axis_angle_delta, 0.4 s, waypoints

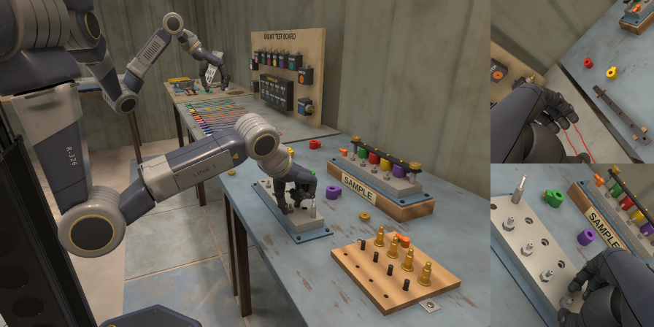R 477 -160 46, 0 0 -100, 93 38 0, 11, tips 15 30 124, 14 69 125, 6 43 74, -10 40 66, -21 39 59. L 438 347 251, 0 0 -100, -98 18 0, 39, tips 15 -20 124, 21 -75 125, 4 -74 125, -12 -75 122, -27 -77 109. Base. Camera 204 -688 425, 28 87 -41, 94 -33 -5

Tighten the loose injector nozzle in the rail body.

right position: 0.2 0.0 -0.1; rotation: 0.01 0.01 1.00 19.6; gripper: 0.6; thumb: 0.0 -0.1 0.1; index: 0.0 -0.2 0.1; middle: 0.0 0.0 -0.1; ring: 0.0 0.0 -0.1; little: 0.0 0.1 0.0
left position: 0.0 0.0 0.0; rotation: -0.39 0.27 0.88 0.7; thumb: 0.0 0.0 0.0; index: 0.0 0.0 0.0; middle: 0.0 0.0 0.0; little: 0.0 0.0 0.0
base: 0.0 0.0 0.0
